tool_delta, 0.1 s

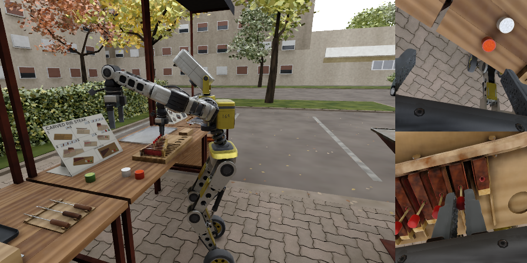R -255 399 1451, -4 100 1, 29 0 96, 11. L -350 195 907, 0 100 0, -4 0 100, 110. Base. Camera 518, 0 26 97, 100 1 0

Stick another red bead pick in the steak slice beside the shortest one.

R500500500500500500511 B500500500
